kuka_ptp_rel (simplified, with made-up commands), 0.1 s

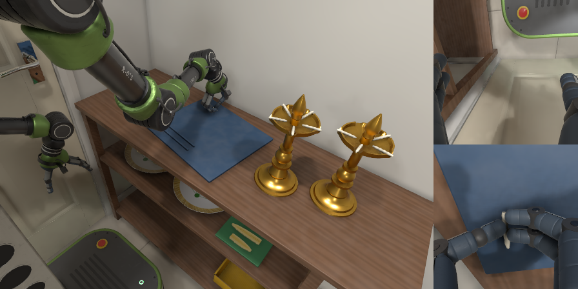R joints -18 28 64 -23 -59 -143, 677 -65 832, 0 0 -100, -97 23 0, 0, tips 0 -8 129, 12 8 131, -12 8 131. L joints -10 -35 100 0 -95 0, 159 207 654, 17 -3 -98, -97 17 -17, 126, tips 0 75 145, 12 -74 147, -12 -74 147. Torso joints 652. Base. Camera -74 -597 1466, 62 42 -67, 61 -79 7

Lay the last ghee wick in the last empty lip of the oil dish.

R: PTP_REL {A1 0.28, A2 -0.31, A3 1.74, A4 0.47, A5 -1.21, A6 -0.91}
R: SET_thumb({thumb_x 0.0, thumb_y 1.9, thumb_z -0.5})
R: SET_index({index_x 0.0, index_y -2.0, index_z -0.4})
R: SET_middle({middle_x 0.0, middle_y -1.1, middle_z -0.4})
